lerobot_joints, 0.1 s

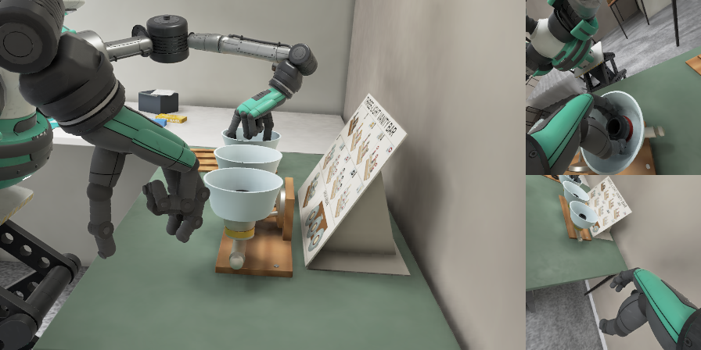R joints 111 100 -73 104 116 -83 -35, 424 -442 232, 1 -1 -100, 74 67 0, 62, tips 14 8 124, 23 85 125, 6 85 126, -10 40 66, -22 39 60. L joints 122 46 -111 73 131 -111 -131, 504 278 133, 0 0 -100, 94 35 0, 43, tips 16 -17 124, 24 -75 126, 6 -75 125, -10 -43 56, -22 -42 51. Torso joints 157. Base. Camera 534 -945 457, 0 95 -30, 100 2 6
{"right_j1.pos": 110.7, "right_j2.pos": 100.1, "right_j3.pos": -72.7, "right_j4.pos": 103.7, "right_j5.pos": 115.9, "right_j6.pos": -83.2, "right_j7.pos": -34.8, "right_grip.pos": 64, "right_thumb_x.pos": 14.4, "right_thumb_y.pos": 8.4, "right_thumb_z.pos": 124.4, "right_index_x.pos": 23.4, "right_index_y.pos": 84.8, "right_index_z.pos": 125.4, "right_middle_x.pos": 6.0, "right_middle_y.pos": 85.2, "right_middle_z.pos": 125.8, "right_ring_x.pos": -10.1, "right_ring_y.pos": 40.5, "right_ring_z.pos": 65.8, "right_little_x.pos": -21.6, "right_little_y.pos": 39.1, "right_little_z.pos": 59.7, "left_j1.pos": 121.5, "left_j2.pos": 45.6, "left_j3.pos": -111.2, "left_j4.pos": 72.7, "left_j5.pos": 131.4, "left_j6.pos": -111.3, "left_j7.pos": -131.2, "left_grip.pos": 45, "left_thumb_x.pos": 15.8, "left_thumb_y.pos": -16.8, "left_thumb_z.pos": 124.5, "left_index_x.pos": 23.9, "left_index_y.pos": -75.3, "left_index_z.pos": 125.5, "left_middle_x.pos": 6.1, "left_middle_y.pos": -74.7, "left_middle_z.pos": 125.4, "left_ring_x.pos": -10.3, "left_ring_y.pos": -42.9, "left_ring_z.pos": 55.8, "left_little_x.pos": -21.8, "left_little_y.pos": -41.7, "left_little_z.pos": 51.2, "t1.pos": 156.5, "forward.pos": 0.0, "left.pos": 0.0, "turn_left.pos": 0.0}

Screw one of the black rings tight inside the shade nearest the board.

{"right_j1.pos": 110.8, "right_j2.pos": 100.1, "right_j3.pos": -72.6, "right_j4.pos": 103.7, "right_j5.pos": 116.0, "right_j6.pos": -83.2, "right_j7.pos": -34.7, "right_grip.pos": 64, "right_thumb_x.pos": 14.5, "right_thumb_y.pos": 8.5, "right_thumb_z.pos": 124.4, "right_index_x.pos": 23.4, "right_index_y.pos": 85.0, "right_index_z.pos": 125.3, "right_middle_x.pos": 6.0, "right_middle_y.pos": 85.4, "right_middle_z.pos": 125.8, "right_ring_x.pos": -10.2, "right_ring_y.pos": 40.8, "right_ring_z.pos": 65.2, "right_little_x.pos": -20.6, "right_little_y.pos": 39.4, "right_little_z.pos": 59.9, "left_j1.pos": 127.3, "left_j2.pos": 39.3, "left_j3.pos": -120.6, "left_j4.pos": 75.1, "left_j5.pos": 126.0, "left_j6.pos": -114.9, "left_j7.pos": -156.2, "left_grip.pos": 29, "left_thumb_x.pos": 18.6, "left_thumb_y.pos": -38.5, "left_thumb_z.pos": 120.4, "left_index_x.pos": 22.9, "left_index_y.pos": -63.5, "left_index_z.pos": 123.4, "left_middle_x.pos": 6.3, "left_middle_y.pos": -64.0, "left_middle_z.pos": 122.1, "left_ring_x.pos": -10.7, "left_ring_y.pos": -42.5, "left_ring_z.pos": 55.9, "left_little_x.pos": -21.2, "left_little_y.pos": -41.1, "left_little_z.pos": 51.6, "t1.pos": 156.4, "forward.pos": 0.0, "left.pos": -0.2, "turn_left.pos": 0.0}
